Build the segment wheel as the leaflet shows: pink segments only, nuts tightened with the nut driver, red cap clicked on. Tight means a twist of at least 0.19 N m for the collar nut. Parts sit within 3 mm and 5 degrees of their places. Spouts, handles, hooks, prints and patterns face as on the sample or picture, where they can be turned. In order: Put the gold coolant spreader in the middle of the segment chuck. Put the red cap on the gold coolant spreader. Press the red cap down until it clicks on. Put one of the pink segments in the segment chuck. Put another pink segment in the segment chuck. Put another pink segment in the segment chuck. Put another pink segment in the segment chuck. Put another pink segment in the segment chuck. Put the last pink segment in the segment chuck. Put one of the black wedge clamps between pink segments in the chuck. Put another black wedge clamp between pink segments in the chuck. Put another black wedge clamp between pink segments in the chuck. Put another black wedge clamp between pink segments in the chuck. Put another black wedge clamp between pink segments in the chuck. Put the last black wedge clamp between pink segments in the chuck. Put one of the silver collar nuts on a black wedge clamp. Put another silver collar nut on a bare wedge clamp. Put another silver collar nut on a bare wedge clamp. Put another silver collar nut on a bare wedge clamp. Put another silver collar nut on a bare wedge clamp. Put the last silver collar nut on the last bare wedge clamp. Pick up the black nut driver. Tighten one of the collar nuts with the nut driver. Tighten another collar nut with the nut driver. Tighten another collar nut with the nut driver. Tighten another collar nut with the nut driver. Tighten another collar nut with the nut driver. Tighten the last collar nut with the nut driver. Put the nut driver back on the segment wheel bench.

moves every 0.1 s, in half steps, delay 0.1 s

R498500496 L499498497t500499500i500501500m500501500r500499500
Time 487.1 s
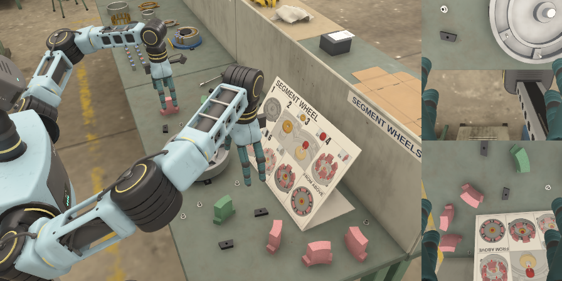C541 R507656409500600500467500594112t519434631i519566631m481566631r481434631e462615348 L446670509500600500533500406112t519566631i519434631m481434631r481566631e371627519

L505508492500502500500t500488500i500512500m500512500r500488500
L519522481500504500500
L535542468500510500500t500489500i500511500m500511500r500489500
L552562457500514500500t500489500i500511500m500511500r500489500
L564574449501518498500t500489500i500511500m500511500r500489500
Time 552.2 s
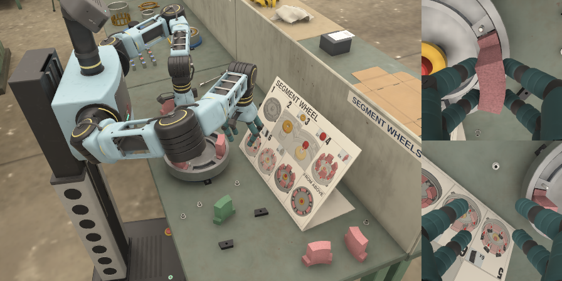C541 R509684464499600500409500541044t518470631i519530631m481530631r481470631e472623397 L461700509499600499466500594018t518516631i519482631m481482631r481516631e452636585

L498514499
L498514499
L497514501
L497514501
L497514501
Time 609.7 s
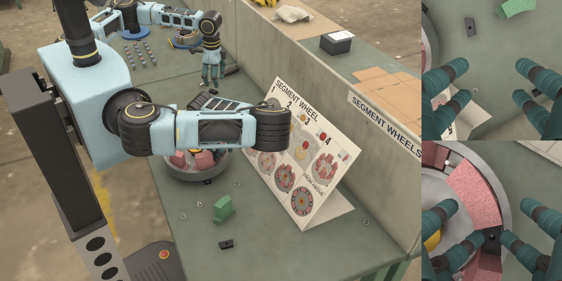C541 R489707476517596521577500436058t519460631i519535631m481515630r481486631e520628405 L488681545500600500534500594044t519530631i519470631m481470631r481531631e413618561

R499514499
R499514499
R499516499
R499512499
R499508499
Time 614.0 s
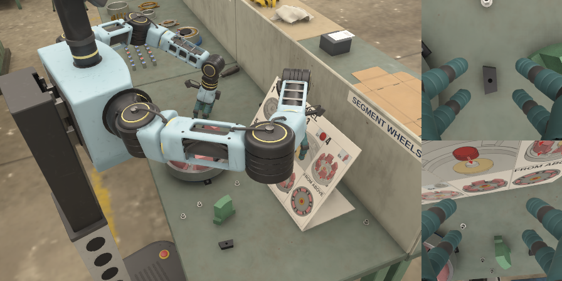C541 R542680445500600499523499403066t519459631i519541631m481541631r481459631e515617374 L474713537475597507530500595044t519530631i519469631m481469631r481531631e421631556

hold
hold
L497512500500496500500t500495500i500504500m500504500r500494499
L496526498500492500500
L494542497501490501500t500495500i500504500m500504500r500495500
L494550497503490500500t500496500i500504500m500504500r500495500
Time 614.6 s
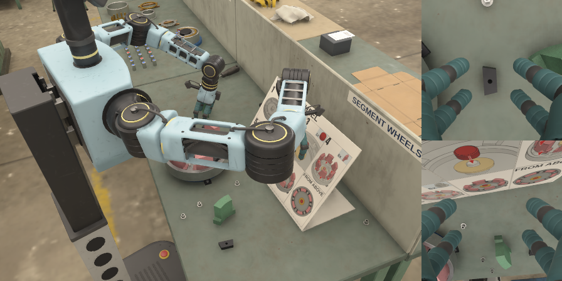C541 R542680445500600499523499403066t519459631i519541631m481541631r481459631e516617374 L474714537475597507528500596039t519527631i519472631m481472631r481527631e421632556

L496550496501492499500t500497500i500504500m500504500
L494548497501494499500t500499500i500501500m500501500r500499500
L496538498t500497499i500505499m500505499r500495499
L496530498500498500500t500499500i500502500m500502500r500499500
Lt500497499i500504499m500504499r500496499
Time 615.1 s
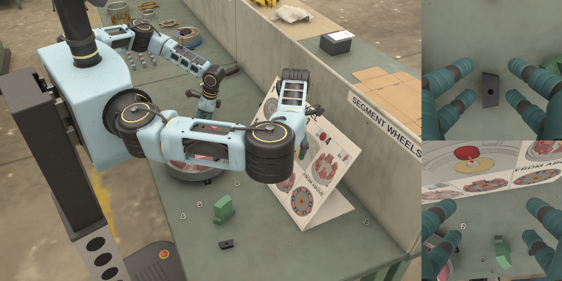C541 R542680445500600499523499403066t519459631i519541631m481541631r481459631e516617374 L474724536474596506523500597031t519523631i519476631m481476631r481523631e422637554

Li500503500m500503500r500496500
Lt500501501i500500501m500500501r500502501
Lt500502501r500503501
L497500500
hold
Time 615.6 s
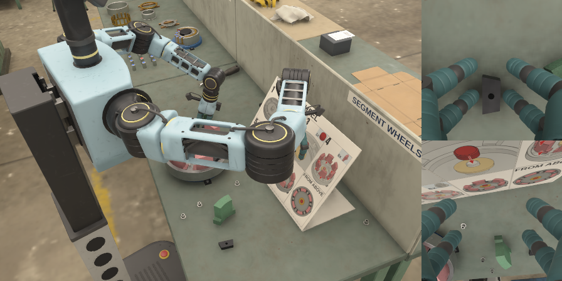C541 R542680445500600499523499403066t519459631i519541631m481541631r481459631e516617374 L474726536474596506523500597027t519522631i519478631m481478631r481521631e423638553

Lt500494500i500505500m500506500r500495500
Lt500490500m500505500
L497502500t500495500i500505500m500505500
Lt500495500i500505500m500505500r500495500
Lt500497500i500505500m500505500r500495500
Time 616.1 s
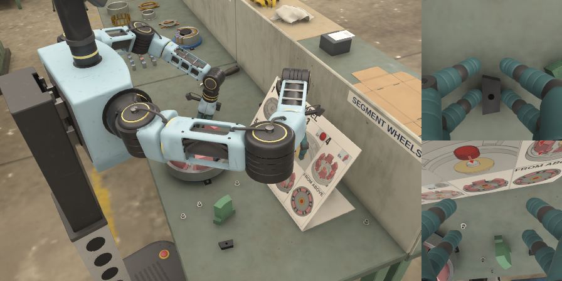C541 R542680445500600499523499403066t519459631i519541631m481541631r481459631e516617374 L474726536474596506523500597016t519515631i519482631m481482631r481517631e423638553

Lt500499499i500502499m500502499r500498499
L499500501t500496498i500508497m500509497r500491497
Lt500491496i500514494m500517493r500483493
Lt500487494i500520490m500524489r500477489
Lt500488494i500518490m500525487r500475487
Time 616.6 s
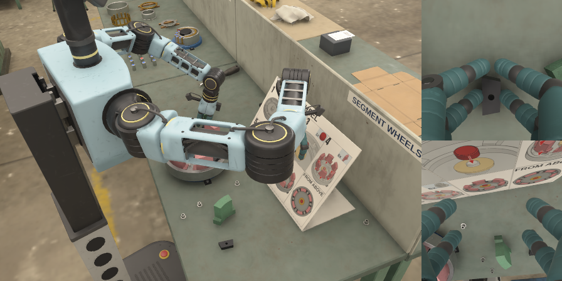C541 R542680445500600499523499403066t519459631i519541631m481541631r481459631e516617374 L474726536474596506523500597000t519508628i519493628m481484631r481515631e423638553

Lt500494497i500509495m500521490r500480490
Lt500502501i500499500m500511496r500490496
Lt500506503i500492503m500504499r500497499
Lt500514503i500491504
Lt500521503i500486503
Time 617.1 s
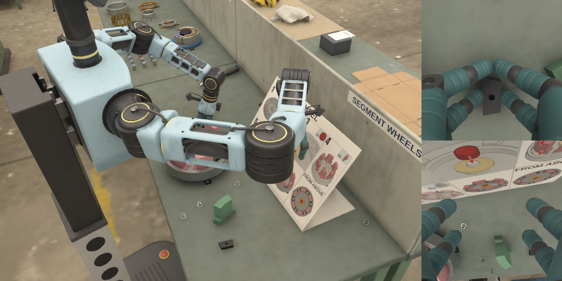C541 R542680445500600499523499403066t519459631i519541631m481541631r481459631e516617374 L474727536474596506523500597002t519510629i519492628m481484631r481516631e423638553

Lt500520502i500486503m500504498r500495498
Lt500520500i500487502
Lt500514499i500487501
Li500488500
Li500488500
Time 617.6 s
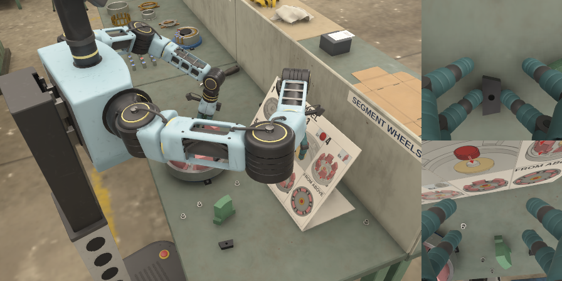C541 R542680445500600499523499403066t519459631i519541631m481541631r481459631e516617374 L474727537474596506523500597049t519538631i519473632m481484631r481516631e423638553

Li500489499
hold
hold
hold
L499472499
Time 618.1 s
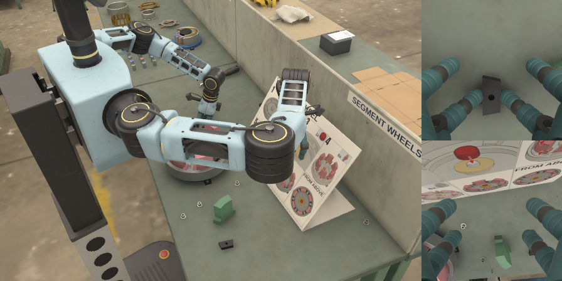C541 R542680445500600499523499403066t519459631i519541631m481541631r481459631e516617374 L474727536474596506523500597063t519540631i519461631m481484631r481516631e423638553

L497442497e497466511
L495402486
L493376471500498500500
L485362443
L482360416500498500500
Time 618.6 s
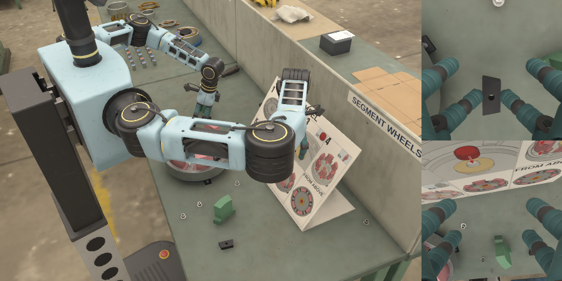C541 R542680445500600499523499403066t519459631i519541631m481541631r481459631e516617374 L473712534475597506522500598063t519540631i519461631m481484631r481516631e421632556

L476372386500498500500e516448496
L473388365500496500500
L469408349
L465426339500496503500
L464444332
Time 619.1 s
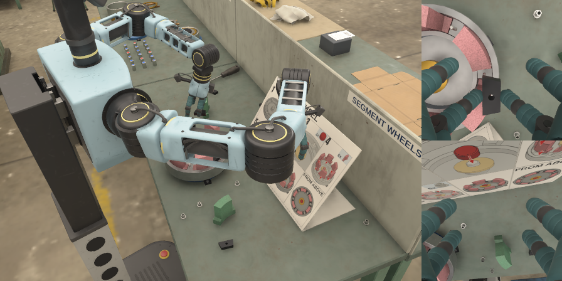C541 R542680445500600499523499403066t519459631i519541631m481541631r481459631e516617374 L469690511475597506520499598063t519540631i519461631m481484631r481516631e423622555

L463462327499496501500e580492434
L463484327
L464504334
L467528353
L472546379497498500500
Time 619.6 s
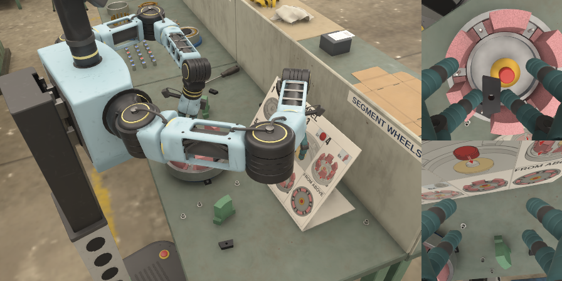C541 R542680445500600499523499403066t519459631i519541631m481541631r481459631e516617374 L463685478475597506519498598063t519540631i519461631m481484631r481516631e438621543

L479556416497496500500
L486556447
L491542473497498500500
hold
hold
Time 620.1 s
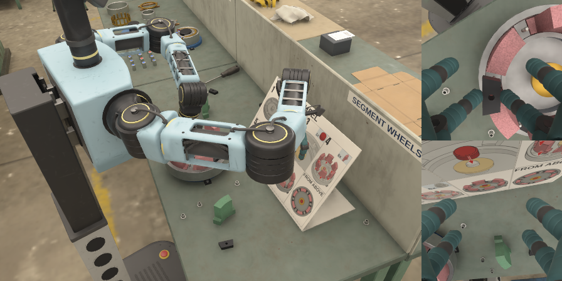C541 R542680445500600499523499403066t519459631i519541631m481541631r481459631e516617374 L460694465474596505517499598063t519540631i519461631m481484631r481516631e446627531

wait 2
L497500500
L497500500
L497504500
L499508499
L500512500
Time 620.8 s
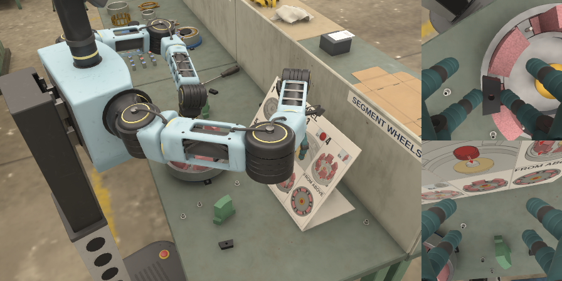C541 R542680445500600499523499403066t519459631i519541631m481541631r481459631e516617374 L460695464474596505517500598063t519540631i519461631m481484631r481516631e446628531

L500512500
L500514500
L497514500
L497514500
L497514500
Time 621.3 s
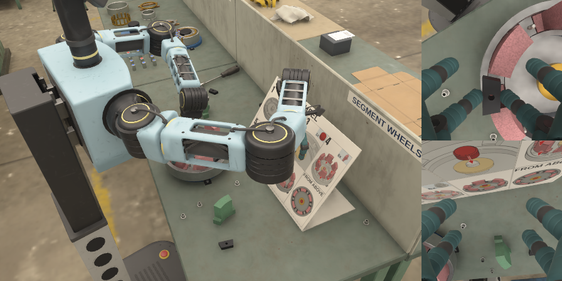C541 R542680445500600499523499403066t519459631i519541631m481541631r481459631e516617374 L461698464474596505517500598063t519540631i519461631m481484631r481516631e446630530

L497514500
L497514500
L497514503
L498512504
L498512507500500500500
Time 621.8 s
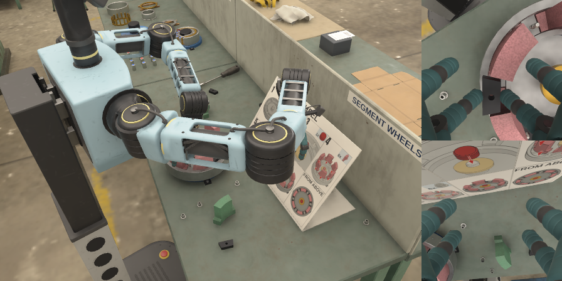C541 R542680445500600500523499403066t519459631i519541631m481541631r481459631e516617374 L461701464474596505517500598063t519540631i519461631m481484631r481516631e446631530

L498512507
L498512510
L500512508
L498512507
L498512504
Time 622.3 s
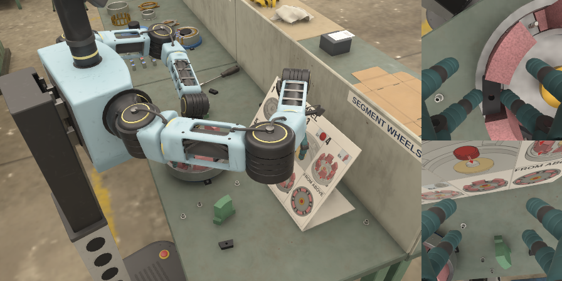C541 R542680445500600500523499403066t519459631i519541631m481541631r481459631e516617374 L461704465474596505517500598063t519540631i519461631m481484631r481516631e445632531

L497512503e502500496
L497514503
L496514501
L496514501
L497514500
